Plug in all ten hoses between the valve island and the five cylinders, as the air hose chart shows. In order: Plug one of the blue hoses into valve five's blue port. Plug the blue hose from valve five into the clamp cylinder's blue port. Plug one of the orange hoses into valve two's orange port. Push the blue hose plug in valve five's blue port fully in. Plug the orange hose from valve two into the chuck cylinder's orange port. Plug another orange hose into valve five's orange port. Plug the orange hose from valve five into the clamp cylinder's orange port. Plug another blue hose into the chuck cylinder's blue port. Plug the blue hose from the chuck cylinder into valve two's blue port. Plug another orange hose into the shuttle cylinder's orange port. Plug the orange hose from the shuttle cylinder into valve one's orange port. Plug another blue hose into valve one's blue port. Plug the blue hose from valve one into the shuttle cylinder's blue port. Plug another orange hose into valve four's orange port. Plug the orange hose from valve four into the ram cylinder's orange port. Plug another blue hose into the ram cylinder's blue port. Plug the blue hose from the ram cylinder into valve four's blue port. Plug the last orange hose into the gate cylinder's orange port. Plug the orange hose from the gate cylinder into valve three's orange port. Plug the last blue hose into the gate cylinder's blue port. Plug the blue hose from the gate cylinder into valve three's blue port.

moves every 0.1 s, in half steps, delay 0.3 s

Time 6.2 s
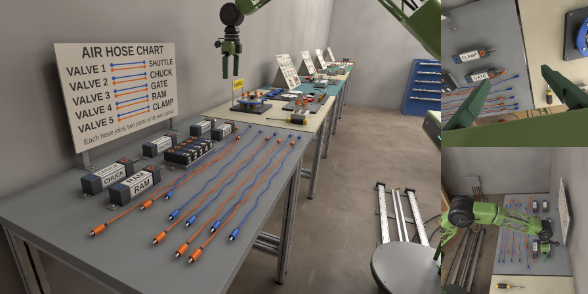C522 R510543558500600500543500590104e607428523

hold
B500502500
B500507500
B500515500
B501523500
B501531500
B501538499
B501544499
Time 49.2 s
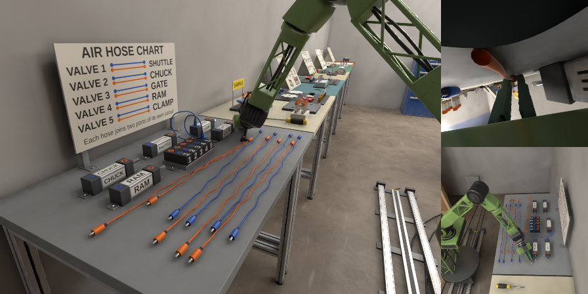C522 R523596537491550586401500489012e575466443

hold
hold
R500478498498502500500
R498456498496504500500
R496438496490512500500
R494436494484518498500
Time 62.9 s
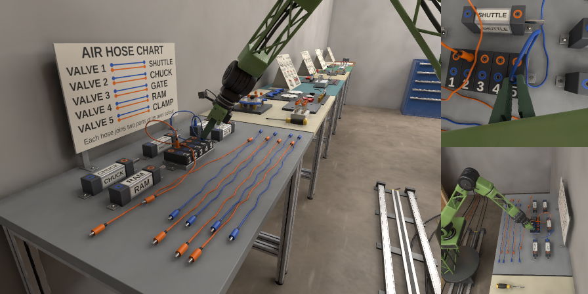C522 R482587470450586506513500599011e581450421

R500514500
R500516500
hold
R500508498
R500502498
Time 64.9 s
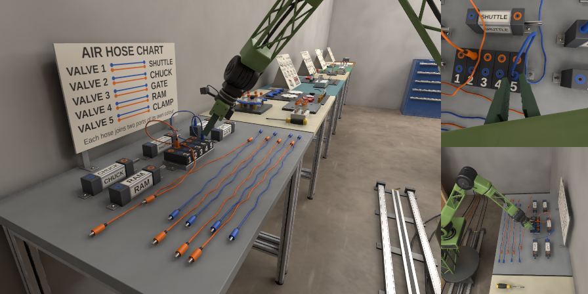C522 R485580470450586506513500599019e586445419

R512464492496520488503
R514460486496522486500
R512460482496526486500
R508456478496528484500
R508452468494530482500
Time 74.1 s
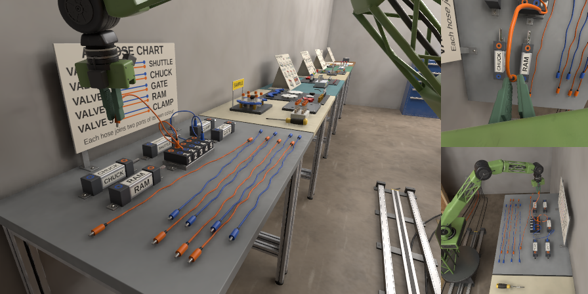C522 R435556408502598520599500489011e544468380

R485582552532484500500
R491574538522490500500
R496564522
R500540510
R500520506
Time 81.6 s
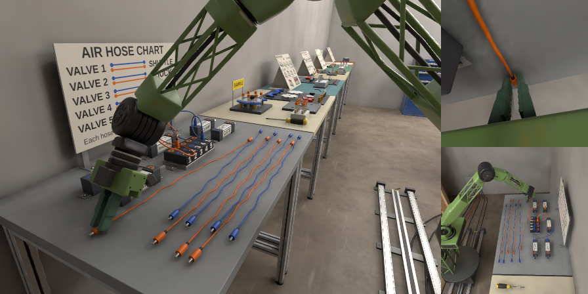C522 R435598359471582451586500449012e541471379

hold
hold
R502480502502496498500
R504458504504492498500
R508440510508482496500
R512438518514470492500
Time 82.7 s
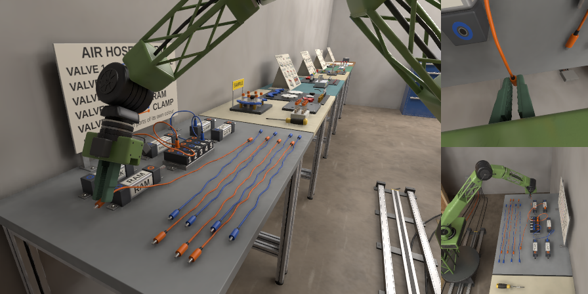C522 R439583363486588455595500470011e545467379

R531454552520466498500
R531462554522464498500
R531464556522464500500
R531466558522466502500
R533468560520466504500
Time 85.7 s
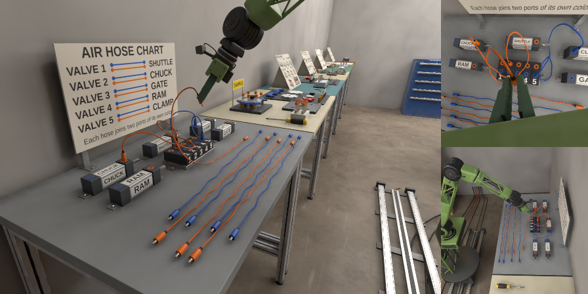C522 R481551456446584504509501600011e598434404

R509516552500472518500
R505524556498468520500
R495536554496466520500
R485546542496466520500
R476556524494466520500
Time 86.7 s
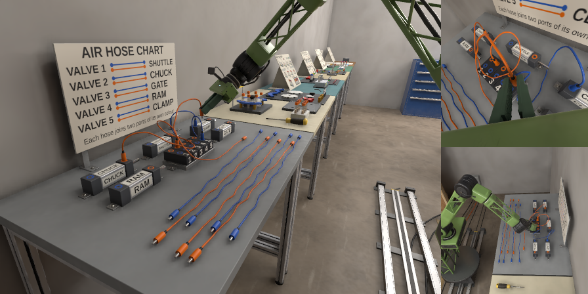C522 R477569476431561462453500588011e586455440

R488534490
R496518496
R500506498
hold
R500500500
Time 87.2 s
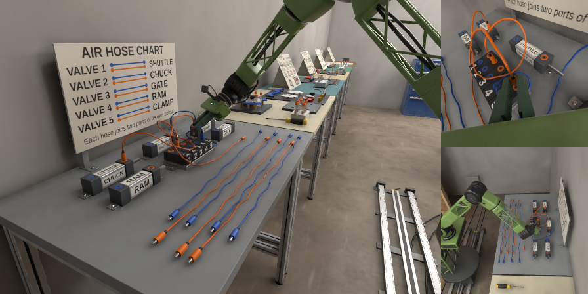C522 R472581473431557455446500584011e578464445

hold
hold
hold
hold
hold
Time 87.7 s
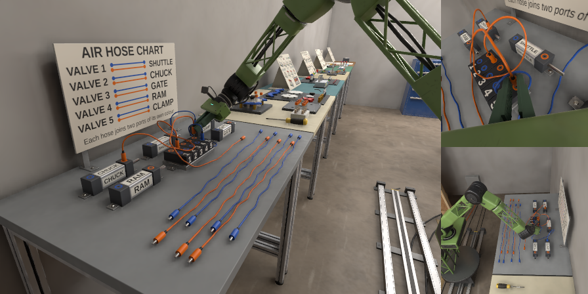C522 R473581473431557455446500584011e578464445

hold
hold
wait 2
R502504498
R502508498
R502512498
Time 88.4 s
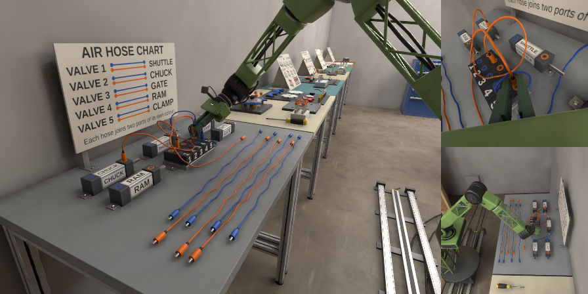C522 R473581473431557455446500584011e578464445

R500514500
R500518500
R500522500
R500524500
R500526500
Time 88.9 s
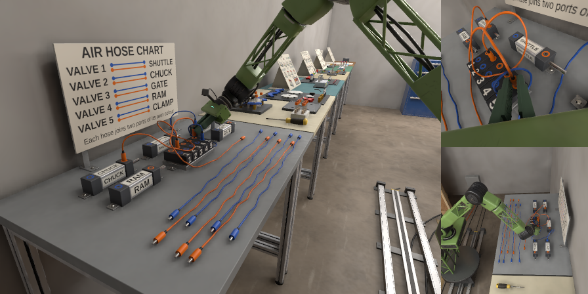C522 R473583472431557455446500584011e577466446

hold
R500514500
R500506500
R500500500
R500498500
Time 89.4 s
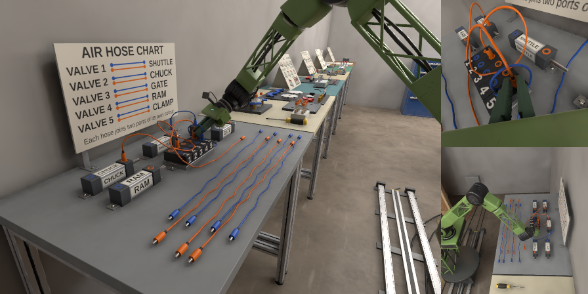C522 R473585472430556455446500584011e576467447

hold
hold
R502498500500500500510
R502498500500500500508
hold
hold
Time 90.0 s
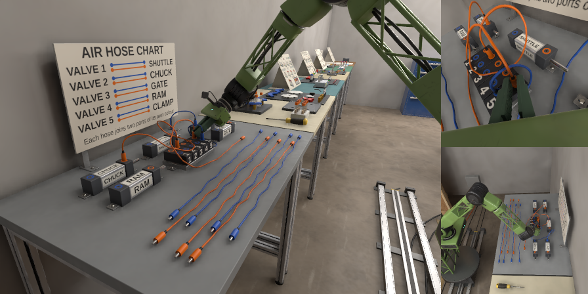C522 R473585472431557455446500584011e577466446

R504498504
R512490508
R522478514502500498500
R532462520504498494500
R538454523510496486500
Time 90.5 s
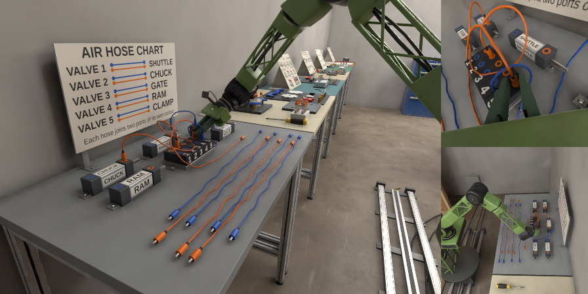C522 R474585473431557455446500584019e578466446

R536462520516494476500
R530468518520492470503
R530472518522492468500
R532470520524492468500
R534470518524492468500
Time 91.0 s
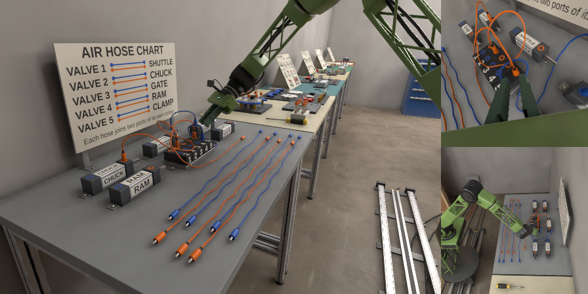C522 R482575478441569459443500582019e585457442

R534474520524494468500
R534472520524494468500
R536472518524492468500
R538476519524492468500
R540478519526492470500
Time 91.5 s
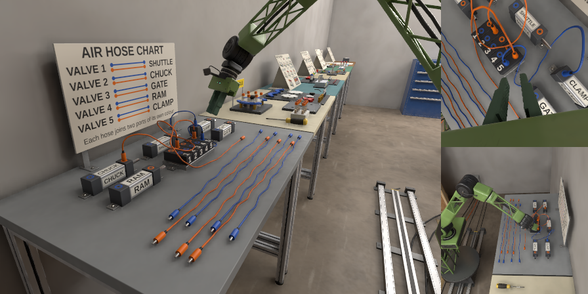C522 R490568483463588471438500579022e587452435

R542482519526492470500
R546492519526492470500
R546506515526492470500
R542518511528492470500
R536530506528492470500
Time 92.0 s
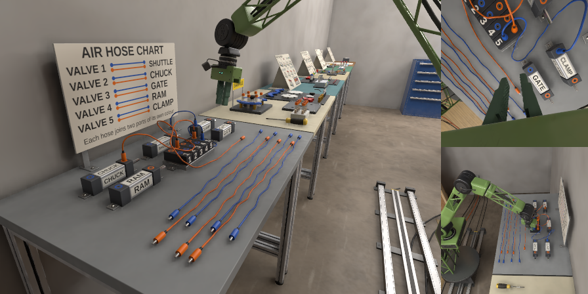C522 R502561489492599493432500574022e588448427

R530538504528492472500
R524542504528492472500
R520544502528492472500
R516546502528492472500
R518544504530492474500
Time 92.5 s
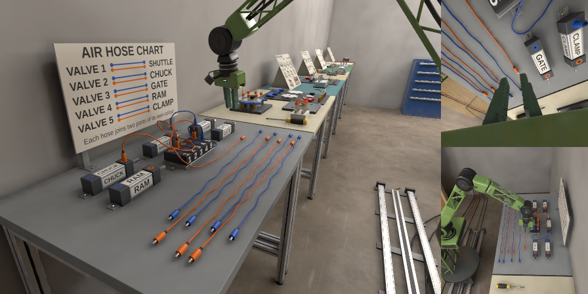C522 R511567491514598516428499569022e584448423

R516542506530492474500
R516544506530492474500
R516544510530494474500
R516538510528494476500
R510530510524494482500
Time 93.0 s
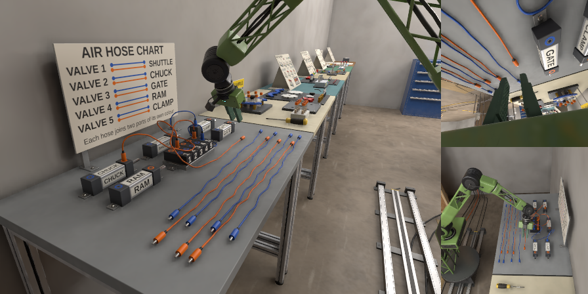C522 R516578492534585541423499564022e573454419

R506520506516496488500
R504510502508498492500
R502506502
hold
R500502500502500500500
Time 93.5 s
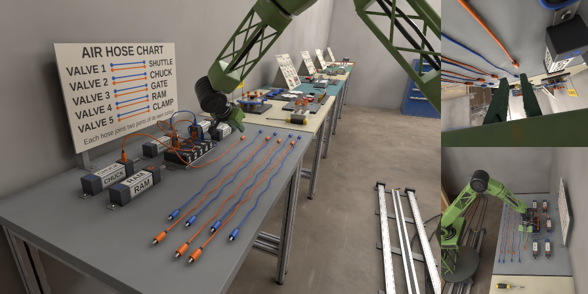C522 R519587495545566561420500559022e562463419

hold
hold
hold
hold
R508506516506494496500
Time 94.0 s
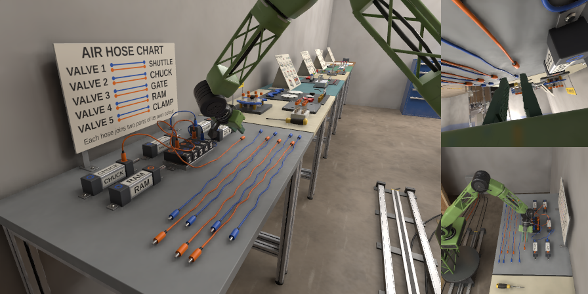C522 R519587495545564562419500559022e561463419

R516512532512488490500
R517520540516484488500
R516524536518484488500
R512526526514488492500
R506526516508494496500
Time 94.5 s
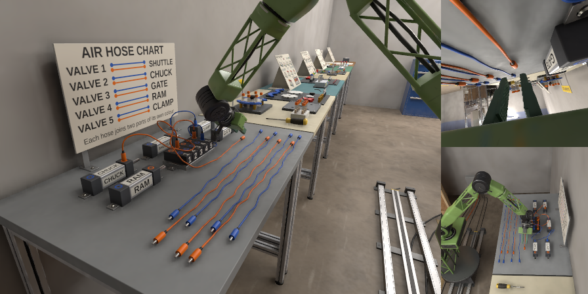C522 R522590501544557569415500553022e560465421

R504520506
R502516502
R500510500
R500506500
hold
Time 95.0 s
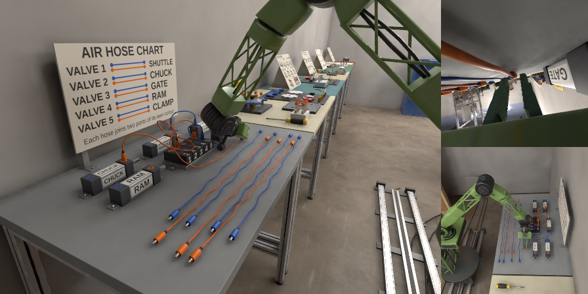C522 R523596505542550576413500549022e557470424

R500502500500500498478
R500500500
hold
hold
hold
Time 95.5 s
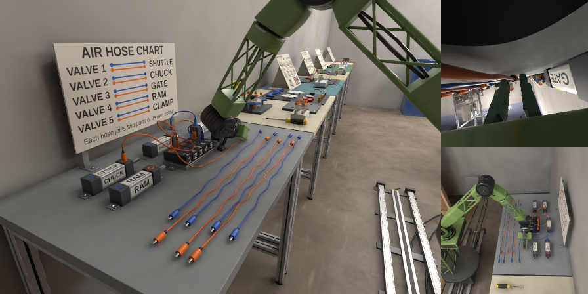C522 R523597505542550576413500549013e556471424

hold
hold
hold
R500480500498502502500
R500458502494508504500
R500434504486516510500
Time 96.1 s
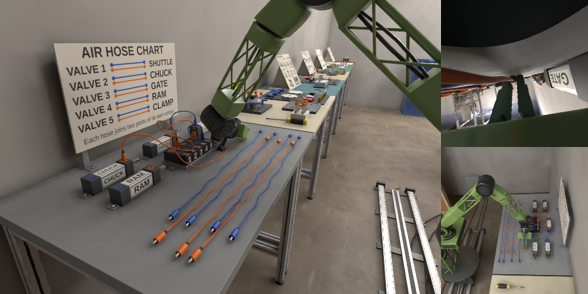C522 R523596505542550576413500549011e556471424

R496426508480522514500
R494420512478526516500
R490422516478528518500
R490422520478528518500
R488422524480528520500
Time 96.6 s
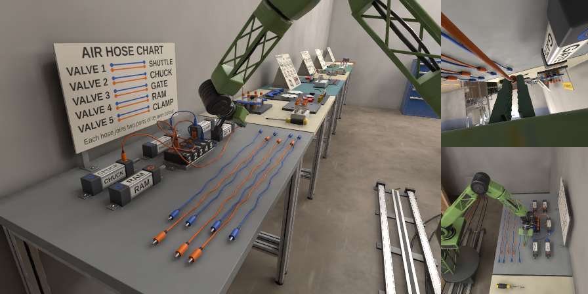C522 R523582506547561564419500559011e563464424

R484426530482528520500
R482430534482528522500
R482430536484526522500
R479432540484526524500
R475436544486526524500
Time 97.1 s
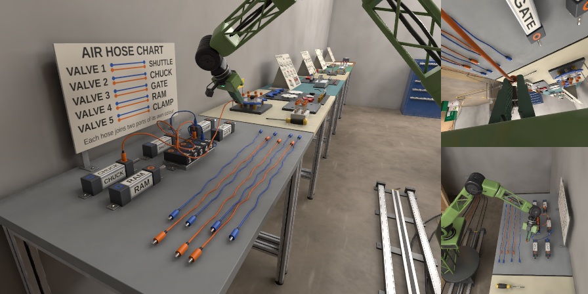C522 R519560513547581535439500580011e574458430

R473438546488528524500
R471440548488528524500
R469442552490528526500
R467448556492528526500
R463452555492526526500
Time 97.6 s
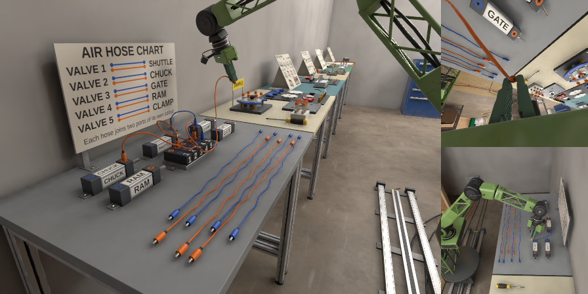C522 R512542524534593514461501592011e577463441

R457458559494526528500
R453468559496528528500
R447496553496528528500
R443528541498528528500
R454556519500528528500
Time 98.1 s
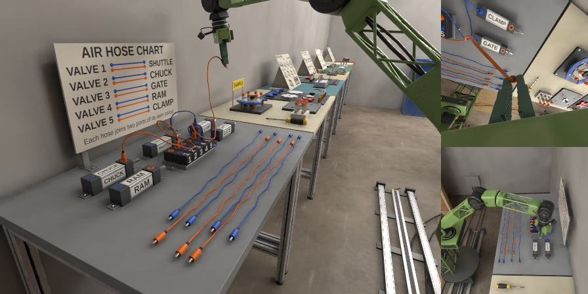C522 R503530538514599502482500598011e576472453

R466572496502528530500
R478580482504528530500
R484582478504528528500
R486584478506528528500
R488584478506528528500
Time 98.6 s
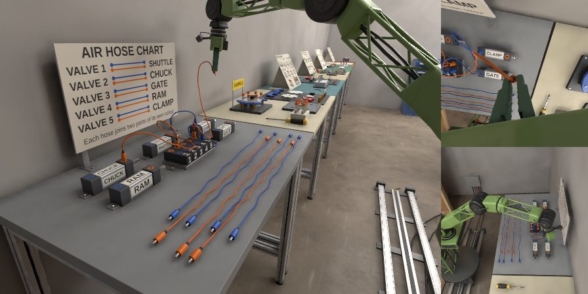C522 R491541543488599500507501600011e577477460

R490584478508528528500
R492586482510528526500
R492584486510528526500
R492584490510526524500
R494576494508516514500
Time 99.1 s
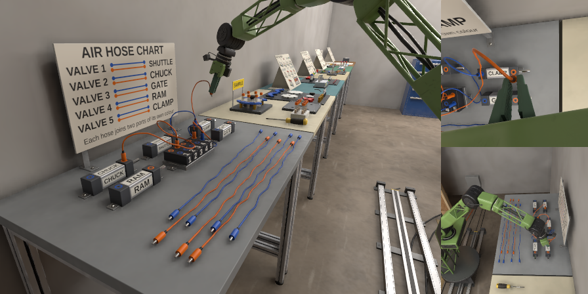C522 R488563538465593511532501595011e584465452

R494562496
R496540498
R498520498
hold
R500502500
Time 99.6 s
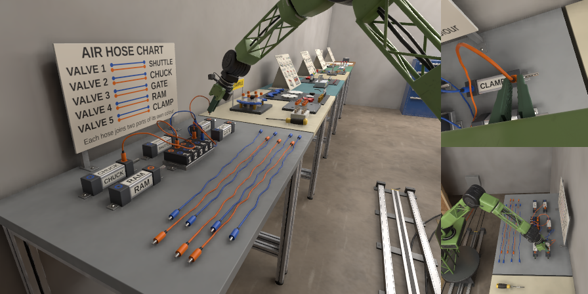C522 R485582537455587522546500589011e582466452

hold
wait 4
R500506498
R500512498
R498514498
R500514500
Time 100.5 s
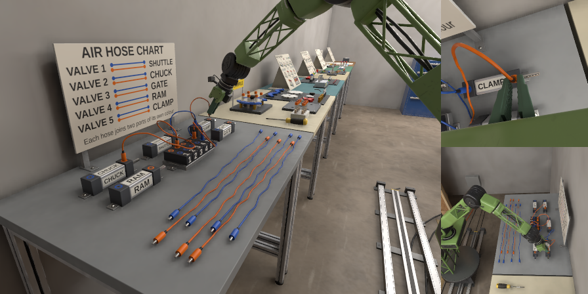C522 R485583536456587522545500589011e582466452

R500518500
R500524500
R500526500
R500526500
hold
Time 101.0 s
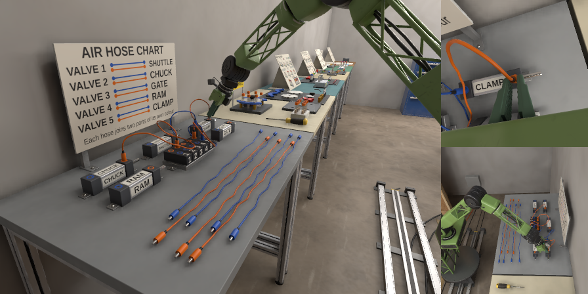C522 R485586536455586523545500589011e581468453

hold
R502506498
R502500498
R502498498
hold
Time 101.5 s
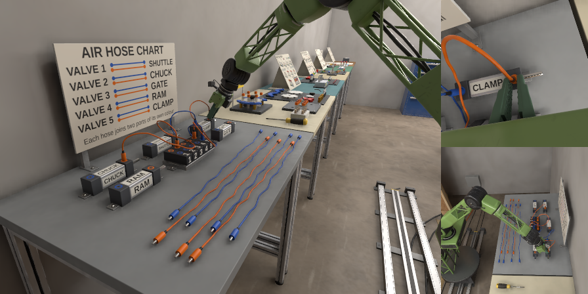C522 R485588536455586523545500589011e581468453

hold
R502498500500500500510
R502498500500500500508
hold
hold
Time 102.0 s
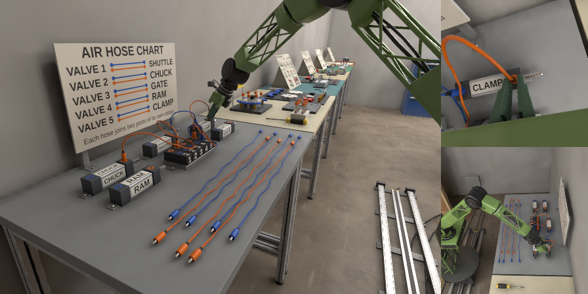C522 R485588536455586523546500589012e581468453

R502496498
R508486496
R514464490
R522440482
R526422470498504498500
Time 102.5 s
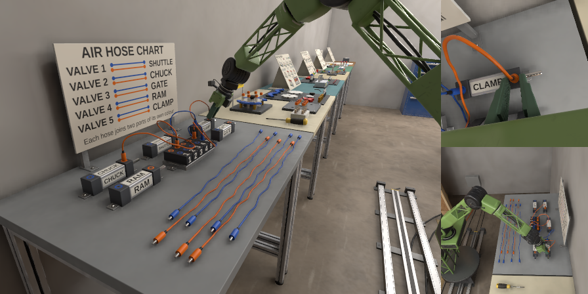C522 R486587536455587523545500589019e581468453

R529414456494508492500
R525418440492514486503
R521426426488522480500
R517436414486526478500
R511448406484526478500
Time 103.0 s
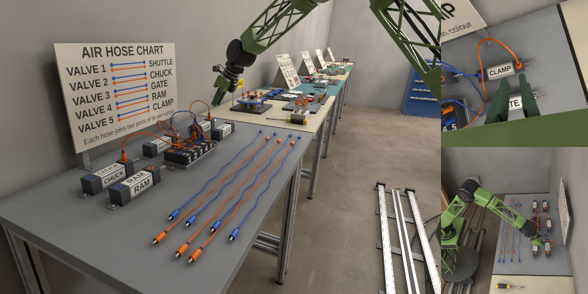C522 R492569528459589522549501587020e588457444

R507454398482526478500
R501464394480526478500
R498472390480526480500
R496480386478526480500
R492488384478526482500
